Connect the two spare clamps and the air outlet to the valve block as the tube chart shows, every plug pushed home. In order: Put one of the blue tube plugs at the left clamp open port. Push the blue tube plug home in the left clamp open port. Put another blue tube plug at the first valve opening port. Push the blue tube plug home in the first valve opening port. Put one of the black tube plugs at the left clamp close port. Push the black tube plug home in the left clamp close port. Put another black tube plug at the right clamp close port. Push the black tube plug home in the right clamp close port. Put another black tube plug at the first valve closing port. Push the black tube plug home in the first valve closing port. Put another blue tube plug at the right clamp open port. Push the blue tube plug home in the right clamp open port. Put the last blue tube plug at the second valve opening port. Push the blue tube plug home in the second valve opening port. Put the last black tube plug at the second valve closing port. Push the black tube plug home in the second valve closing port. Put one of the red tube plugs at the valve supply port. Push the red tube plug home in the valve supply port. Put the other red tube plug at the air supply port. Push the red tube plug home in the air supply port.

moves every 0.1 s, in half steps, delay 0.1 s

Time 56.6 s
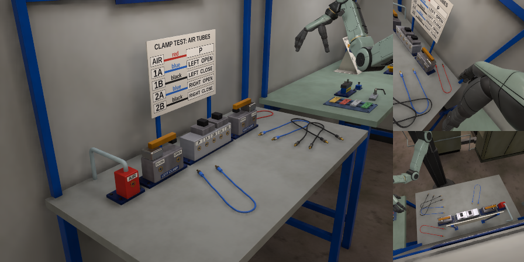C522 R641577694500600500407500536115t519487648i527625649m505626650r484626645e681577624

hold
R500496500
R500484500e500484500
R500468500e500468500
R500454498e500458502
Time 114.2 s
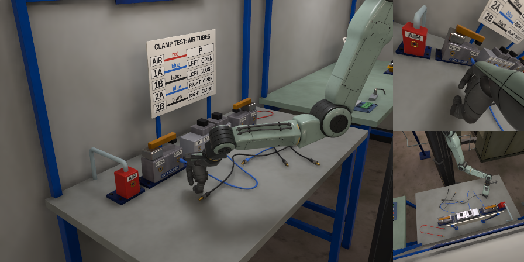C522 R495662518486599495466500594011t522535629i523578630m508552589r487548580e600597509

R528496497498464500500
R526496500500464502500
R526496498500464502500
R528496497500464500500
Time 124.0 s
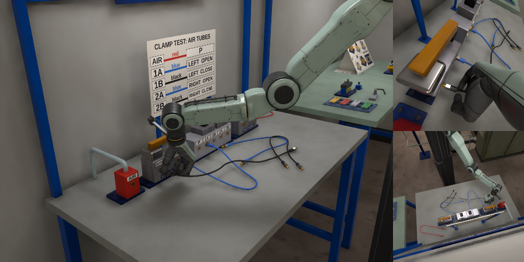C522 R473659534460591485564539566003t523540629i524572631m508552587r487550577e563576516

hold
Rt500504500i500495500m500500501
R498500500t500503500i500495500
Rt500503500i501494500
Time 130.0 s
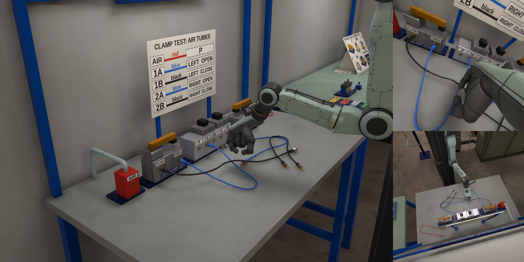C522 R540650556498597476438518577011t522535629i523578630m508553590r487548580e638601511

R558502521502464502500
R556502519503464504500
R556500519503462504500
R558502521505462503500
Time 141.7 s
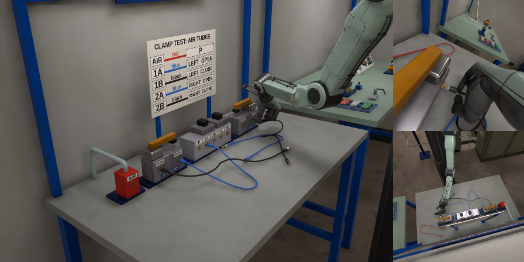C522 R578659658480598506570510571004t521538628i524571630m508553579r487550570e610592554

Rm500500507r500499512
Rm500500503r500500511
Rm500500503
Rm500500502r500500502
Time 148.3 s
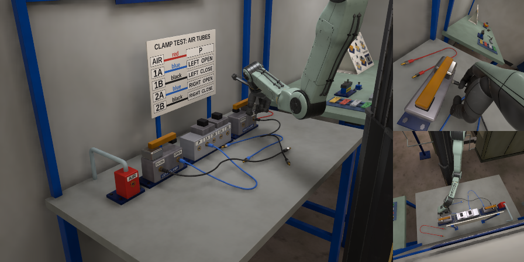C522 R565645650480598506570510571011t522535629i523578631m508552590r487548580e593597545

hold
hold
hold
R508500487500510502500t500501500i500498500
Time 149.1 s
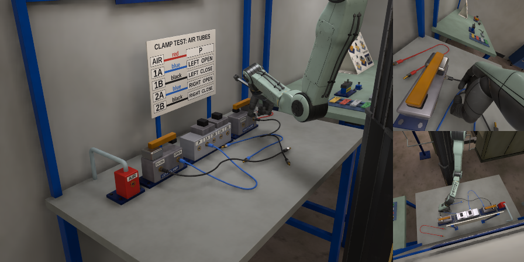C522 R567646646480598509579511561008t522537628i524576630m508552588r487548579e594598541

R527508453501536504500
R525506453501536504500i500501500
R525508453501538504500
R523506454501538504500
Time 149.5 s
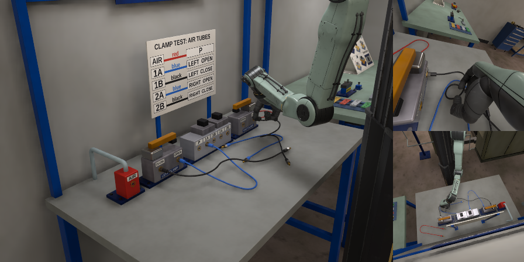C522 R574647634480596517593514533010t522536629i524577631m508552589r487548580e596600534

R523508454500536502500
R523508456500536502500
R525508453501536504500
R525508453503536504500
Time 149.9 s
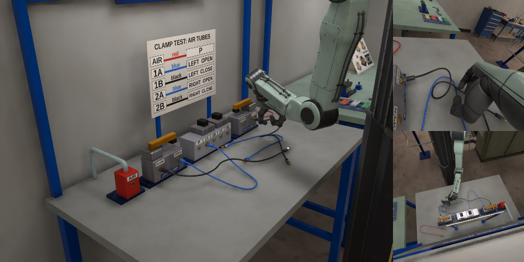C522 R579649624483596524599516506010t522536629i524577631m508552589r487548580e598601530

R525512455502536502500
R523516456502536502500
R521518458502536502500
R522522460502536502500
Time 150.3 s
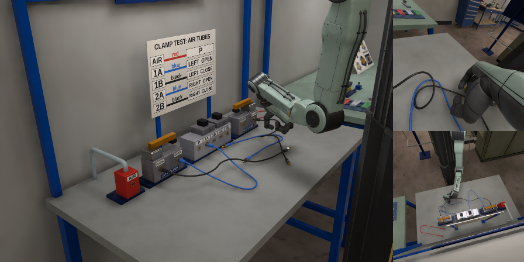C522 R585652614489595531596518478010t522536629i524577631m508552589r487548580e601601524

R520526462502536502500
R520530462502536502500
R517534467502534500500
R511532480502526500500
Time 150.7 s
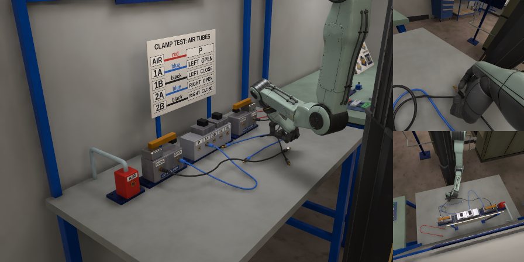C522 R590658606497594535586520453010t522536629i524577631m508552589r487548580e603602521

R505526491502516500500
R502514498500508500500
R500504500
R500500500
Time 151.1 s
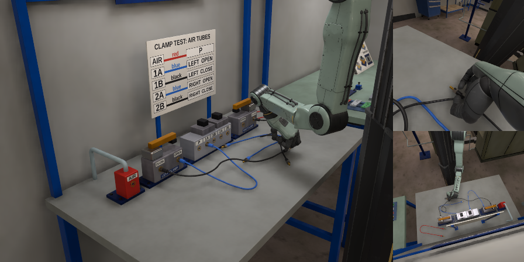C522 R591663604501593536580521444010t522536629i524577631m508552589r487548580e603602521

hold
R502500502
R509504505495504495500
R518510509492506489500
R522514513491506485500
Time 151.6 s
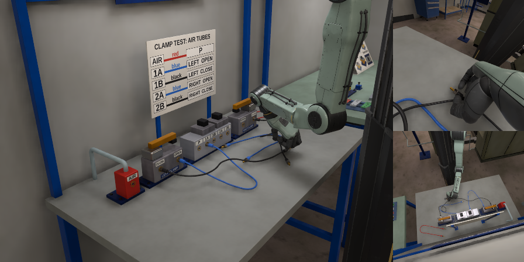C522 R593663605504594534580517442010t522536629i524577631m508552589r487548580e602601522

R522516511489506486500
R520516509490508487500
R515518508490508487500
R506522501
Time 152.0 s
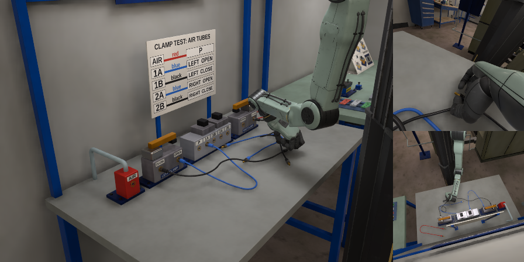C522 R598667607516595526578504437010t522536629i524577631m508552589r487548580e599601530

R495522495497502496500
R486514488
R479506483498500500500
R481504481
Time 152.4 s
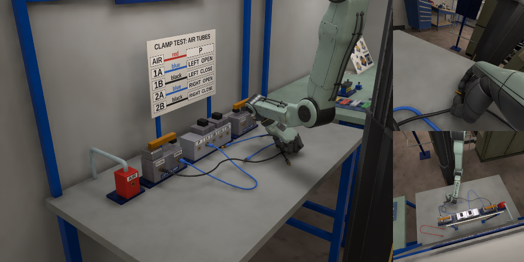C522 R597671605519595524577501436010t523536629i524577631m508552589r487548580e597600533

R483506485
R490504491t499500500
R497504496t498500500
R500504498
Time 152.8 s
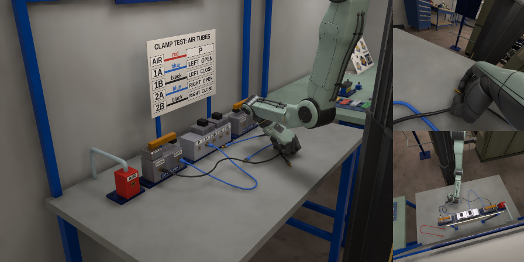C522 R594671602519595523577501436009t524536628i524577630m508552589r487548580e597600532

hold
hold
hold
Rt498501500i500499500
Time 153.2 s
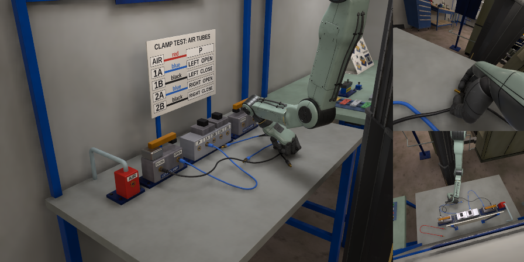C522 R594671602519595523577501436009t523536628i524576630m508552589r487548580e597600532

Rt499504500i500495500
hold
Ri500495500
Ri500495500
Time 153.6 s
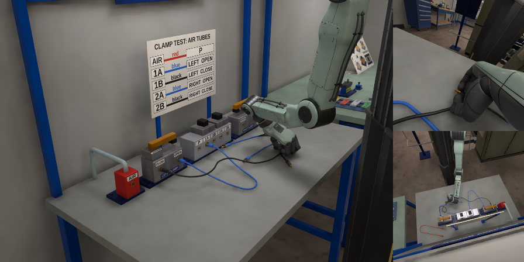C522 R594671602518595523577501436004t523539628i524572630m508552589r487548580e597600532

Rt499502500
Rt499503500i500500501
Rt500505498i501495497m500500499r500500498
Rt500511495i502489494m500500496r500500496
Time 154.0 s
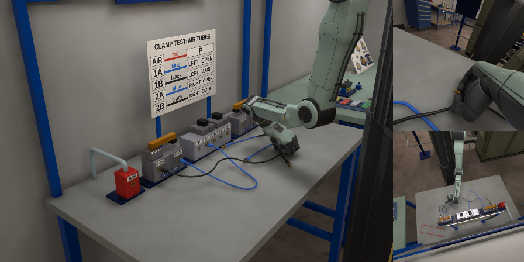C522 R594671602518595523577501436002t523540629i524570631m508552589r487548580e597600532

Rt501515492i503484491
R502500498t501514494i503487494m500500496r500500496
R502488498504498501500m500500496r500500497
R500476498511492504500t501513494i501489494m500500496r500500497
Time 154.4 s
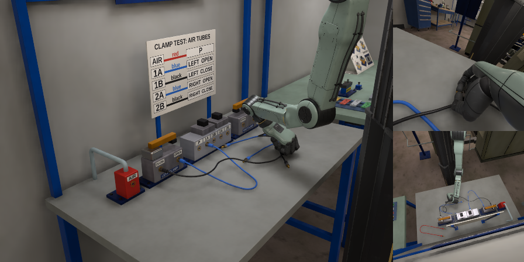C522 R594671602518595524577501436000t523544627i526563628m508552584r487548575e597600532

R498462498520486509500t501514494i502488494m500500496r500500497
R491450495526484510500t501512494i502489494m500500496r500501497
R474444492524486508500t501511495i502490495m500500496r500501497
R456446491517486507500t502512494i501489494r500501497
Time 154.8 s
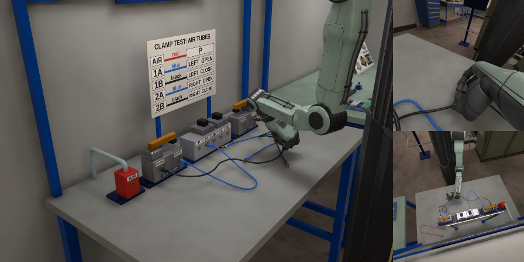C522 R592662602509591539582515445000t522545628i528563629m508552579r487549571e602602521

R448458492509480505500t502514493i500488493m500501498r500501497
R446474495504472501500
R448484494502468498500m500502499r500502499
R450490490497464496500i503487492m500501499
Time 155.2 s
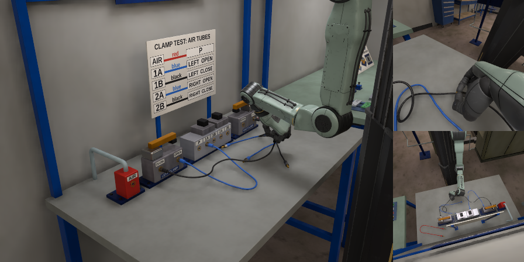C522 R580653601500589546590520462000t522545628i525563630m508553577r487550568e605602517

R450494490495462497500
R448498492495464497500t502512493i502489493
R446500493493464497500t502508496i502493496m500500499r499500499
R446498493489464498500t501505497i500495497
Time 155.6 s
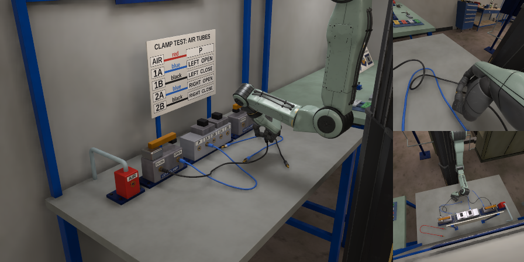C522 R570652599491590542597517484000t522545628i526563630m508554576r487552568e606602516

R446498491488464498500
R446500491489464498500
R448500492492464499500
R448500494492464501500
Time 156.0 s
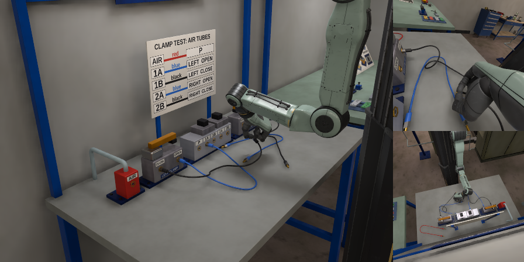C522 R556652596483594530598513514000t522544628i525563630m508554575r486552567e604602518

R452502494492464503500
R454504493495464505500
R454504493497464505500t501507496i501494496m500500501
R456506493497462505500t501507497i501494497
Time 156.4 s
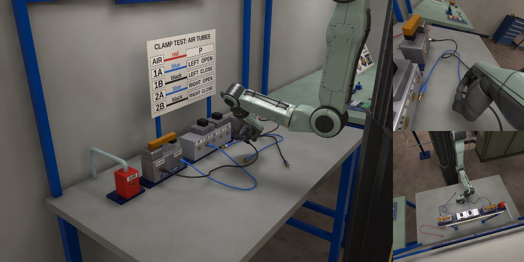C522 R544653594474595519590516540000t522544628i525563630m508554575r486552567e603602518

R456508493497462507500t501508496i501493496
R456510493497464507500t502510495i502491495
R463510496497470505500t502511495i502490494
R471510497497476505500t502513494i502488493
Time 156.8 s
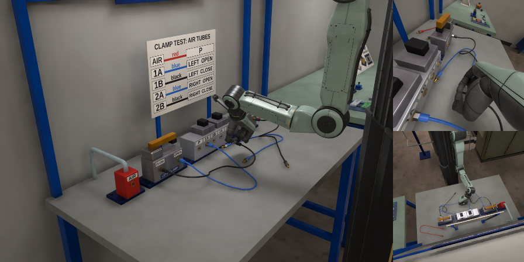C522 R534655592467594509575521563000t522544628i525563630m508554576r486552567e604602517

R484504499498486502500t502514493i503487492
Rt502512494i502489493
Rt502510494i501490493
R502500500500500502500t501506497i501494496m500500499
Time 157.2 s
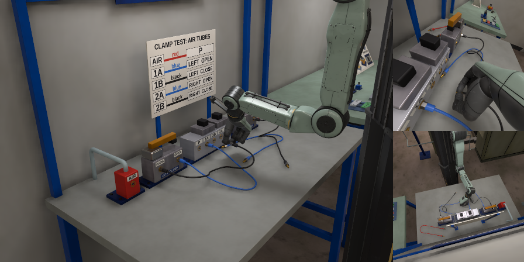C522 R531656592466594504569522569000t522545628i525563630m508554576r486552567e604602517

Rt501505497
Ri501495497
hold
hold
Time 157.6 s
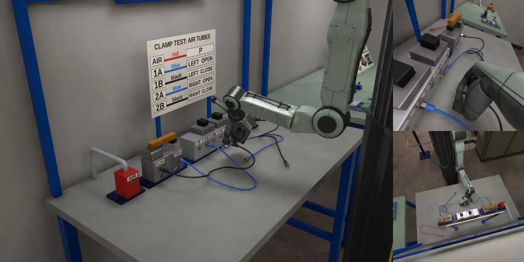C522 R531656592465594505569522569000t522544628i525564630m508554575r486552567e604602517

hold
hold
R503510506505502495500
R504524513511506490500
R505534519514510486500
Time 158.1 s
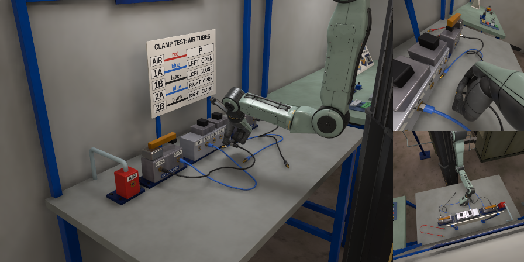C522 R532658593467594508570519569000t522544628i525564630m508554575r486552567e604602517

R508540523517510483500t501506497i501494496m500500501
R507542519516508485500
R504536512513506490500t502508496i502492495
R503530506507504493500t502509495i502491494
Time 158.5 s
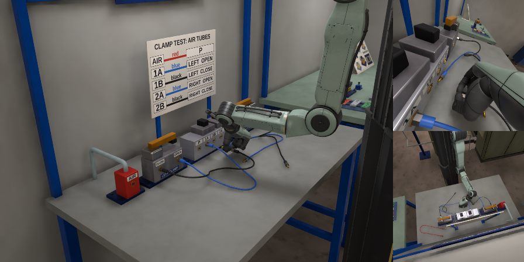C522 R534666598479596520576503565000t522544628i525564630m508554576r486552567e600601520

R502526502504502497500t501508496i501492495
R500514500t500505498i500495497m500500499
R502504500i501495497
hold
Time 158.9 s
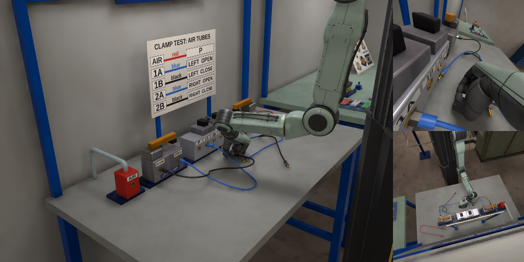C522 R534671598481595523577500564000t522544628i525564630m508554575r486552567e598601521

hold
R500500500
Rt501504498i501496498m500500501
Rt500501499i500499499m500500501
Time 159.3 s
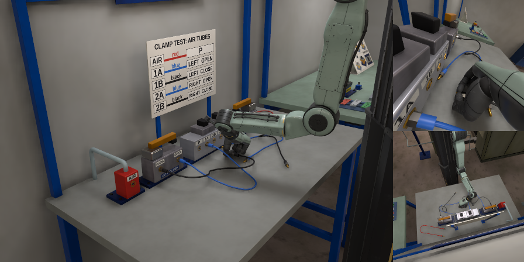C522 R534671598481595523577500564000t522544628i525564630m508554575r486552567e598601521

Rt500499500i500501500m500500499
Rm500500499
Rt500499500i500501500
Rt500499500i500501500
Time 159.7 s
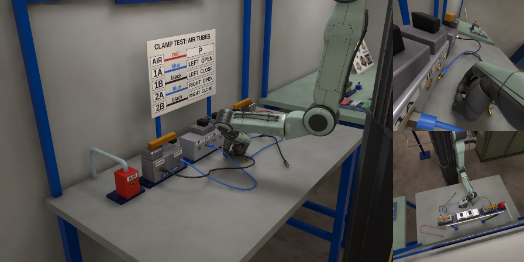C522 R534671598481595523577500564000t522543628i525565630m508554575r486552567e598601521

Rt500497500i499503500
Rt500493500i499509500m500499505r500499504
Rt500491500i498511500m500499507r501497507
Rt501494500m500499507r501497508
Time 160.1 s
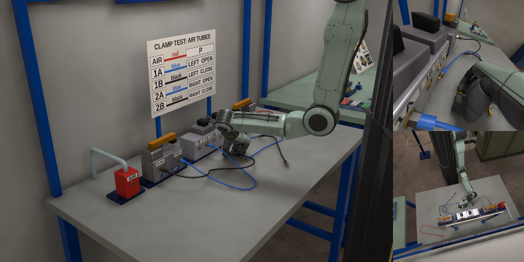C522 R534671598481595523577500564005t522538628i524571630m508553577r486551569e598601521

Rt500498501m500500507r501498508
Rm500500507
Rt500501500m500500506r500500504
Rm500500503
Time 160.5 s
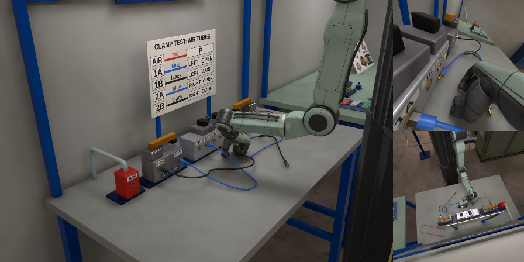C522 R534671598481595523577500564011t522535629i523577630m508553587r487548578e598601521

R500496500m500500502
R500486498
R501476494498500498500
R505470483491500493500
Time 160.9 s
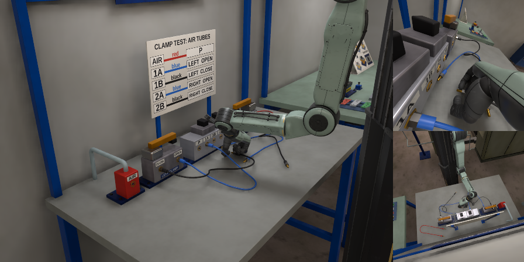C522 R534669598481596523577500564010t522535628i523577630m508553589r487548580e598601521

R510470472486500488500
R507478470486500488500
R506486477488500490500
R504494487493500493500
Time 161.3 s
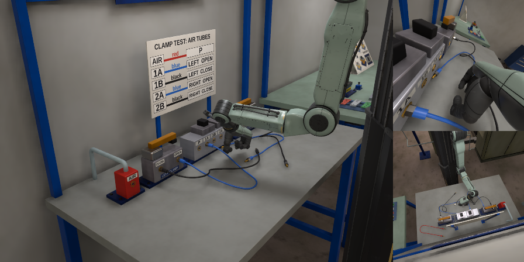C522 R536663592488598514577500564010t522535628i523577630m508553589r487548580e598601520

R501498496
hold
hold
hold
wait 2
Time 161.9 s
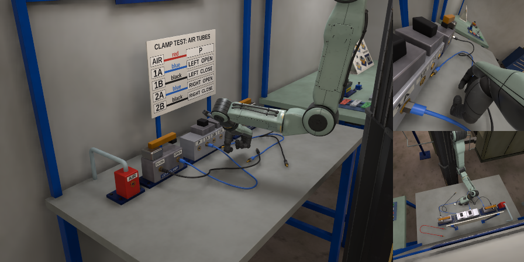C522 R537663591490599512577500564010t522535628i523577630m508553589r487548580e597601521

hold
hold
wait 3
R511498504500506500500t500501500i500499500
R524496508500512500500t500502500i500498500
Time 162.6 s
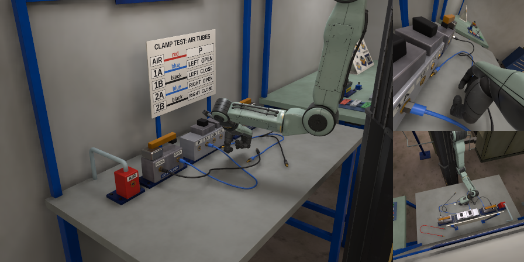C522 R537663591490599512577500564010t522535628i523577630m508553589r487548580e597601521

R539494514500520500500t500501500i500499500
R552492520500526500500t500502499i500498499
R560492522500530500500t500500501i500500501
R565492524500532500500t500500501i500500501
